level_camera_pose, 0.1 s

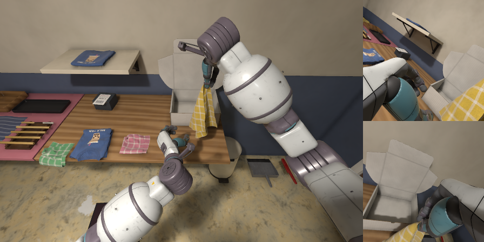R 108 342 596, -5 99 14, 38 -11 92, 0, tips 20 49 154, 30 63 155, 6 61 155. L -8 538 493, 45 44 78, 84 10 -54, 44, tips 22 -25 153, 30 -90 154, 6 -90 154. Base. Head 0 43. Camera 1503, 0 68 73, 100 0 0
R527586399495599514538489592000t500500500i500500500m500500500 L498635373545544578584510446044t500500500i500500500m500500500 B500500500 E500500

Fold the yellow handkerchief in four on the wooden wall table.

R527586399495599516549488587000t502517494i499488495m500495497 L499635373543544579585510448044m500500499 E499500
